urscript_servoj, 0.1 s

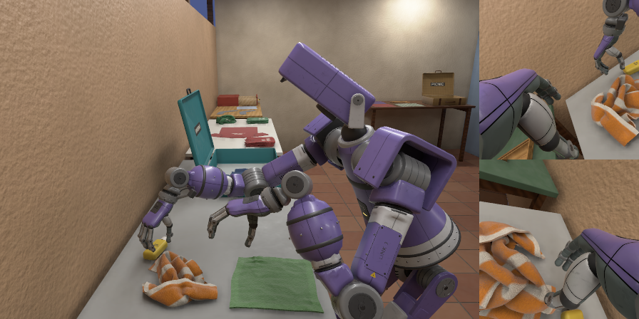R joints 80 17 -24 63 43 -76 -21, 670 -153 108, -4 -3 -100, 82 57 -5, 47, tips 15 16 124, 21 78 126, 4 78 125, -13 79 122. L joints 55 23 -22 143 18 -100 27, 470 96 243, 33 -9 -94, -91 24 -34, 80, tips 15 1 125, 21 -94 126, 4 -94 125, -12 -95 122. Torso joints 406. Base. Camera 583 890 683, -17 -95 -28, -98 18 -2
servoj([1.3946, 0.2917, -0.4203, 1.1079, 0.7473, -1.3314, -0.3677]) # right
rq_move(130) # right
set_thumb([0.015, 0.016, 0.124]) # right
set_index([0.021, 0.078, 0.126]) # right
set_middle([0.004, 0.078, 0.125]) # right
set_ring([-0.013, 0.079, 0.122]) # right
servoj([0.9577, 0.3943, -0.3888, 2.4900, 0.3112, -1.7406, 0.4693]) # left
rq_move(43) # left
set_thumb([0.015, 0.001, 0.125]) # left
set_index([0.021, -0.094, 0.126]) # left
set_middle([0.004, -0.094, 0.125]) # left
set_ring([-0.012, -0.095, 0.122]) # left
set_torso([0.406])
set_base([0.000, 0.000, 0.0000])

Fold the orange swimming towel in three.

servoj([1.4047, 0.2723, -0.4296, 1.0841, 0.7368, -1.3189, -0.3634]) # right
set_ring([-0.013, 0.078, 0.122]) # right
servoj([0.9557, 0.3957, -0.3877, 2.4891, 0.3122, -1.7385, 0.4692]) # left
set_index([0.021, -0.095, 0.126]) # left
set_middle([0.004, -0.095, 0.125]) # left
